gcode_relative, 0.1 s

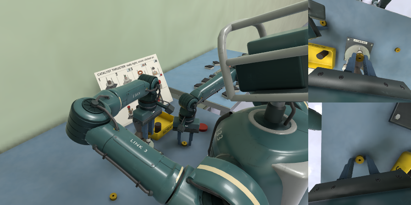R 357 -185 17, 0 0 -100, 87 50 0, 37. L 416 -4 146, 1 0 -100, -1 100 0, 22. Base. Camera -29 497 672, 55 -67 -50, -77 -64 0

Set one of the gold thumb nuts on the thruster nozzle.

T1 G91 G1 X-0.2 Y0.2 Z-1.8
T2 G91 G1 X0.1 Y0.0 Z-2.0 A0.0 B0.0 C0.0 S12.3
